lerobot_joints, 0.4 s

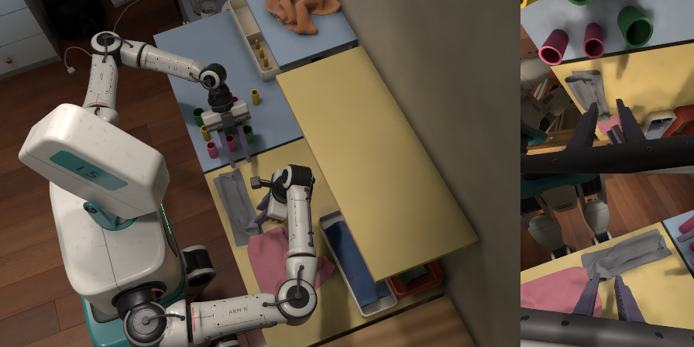R joints 81 13 -87 84 106 -86 -80, 374 37 77, -38 19 -91, 50 87 -2, 30. L joints 73 77 -83 115 -65 62 -63, 377 213 92, -1 -60 -80, 100 -2 0, 37. Torso joints 301. Base. Camera 267 -600 1515, 9 46 -88, 93 -35 -9
{"right_j1.pos": 80.6, "right_j2.pos": 12.7, "right_j3.pos": -87.2, "right_j4.pos": 83.5, "right_j5.pos": 105.6, "right_j6.pos": -86.3, "right_j7.pos": -80.2, "right_grip.pos": 23, "left_j1.pos": 72.6, "left_j2.pos": 76.9, "left_j3.pos": -83.4, "left_j4.pos": 115.4, "left_j5.pos": -65.2, "left_j6.pos": 62.0, "left_j7.pos": -62.5, "left_grip.pos": 29, "t1.pos": 301.4, "forward.pos": 0.0, "left.pos": 0.0, "turn_left.pos": 0.0}

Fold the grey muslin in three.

{"right_j1.pos": 79.4, "right_j2.pos": 8.6, "right_j3.pos": -87.4, "right_j4.pos": 77.1, "right_j5.pos": 106.2, "right_j6.pos": -90.1, "right_j7.pos": -91.5, "right_grip.pos": 22, "left_j1.pos": 71.4, "left_j2.pos": 76.2, "left_j3.pos": -82.3, "left_j4.pos": 113.4, "left_j5.pos": -63.0, "left_j6.pos": 61.9, "left_j7.pos": -65.0, "left_grip.pos": 31, "t1.pos": 302.4, "forward.pos": 0.2, "left.pos": 0.0, "turn_left.pos": 0.0}
